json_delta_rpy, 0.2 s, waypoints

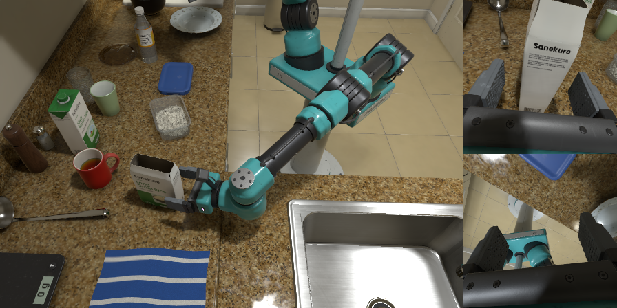R 556 -272 335, 0 0 -100, 0 -100 0, 94. L 922 154 91, 53 -84 -13, -85 -53 1, 85. Camera 1128 582 792, -42 -46 -78, -74 67 1

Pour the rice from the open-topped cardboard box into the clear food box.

{"right": {"position": {"x": -0.2, "y": -0.1, "z": 0.1}}, "left": {"position": {"x": -22.9, "y": 37.0, "z": 21.0}, "rotation": {"roll": 0.0, "pitch": 0.0, "yaw": -0.2}, "grip": 1.00}}
